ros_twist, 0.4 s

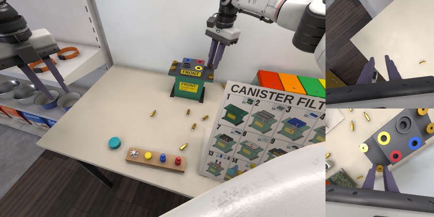R 588 -470 157, 0 -1 -100, 99 12 -1, 22. L 575 148 215, 0 0 -100, 36 -93 0, 34. Base. Head -23 49. Camera 142 -30 510, 61 -26 -75, -39 -92 0

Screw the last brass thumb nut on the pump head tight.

right_twist: {linear: {x: -0.003, y: 0.001, z: 0.000}, angular: {x: 0.03, y: -0.03, z: -2.03}}
right_gripper: {position: 0.000}
left_twist: {linear: {x: 0.000, y: 0.000, z: 0.000}, angular: {x: 0.00, y: 0.00, z: 0.00}}
left_gripper: {position: 0.034}
cmd_vel: {linear: {x: 0.000, y: 0.000}, angular: {z: 0.000}}
head: {pan: 0.00, tilt: 0.00}
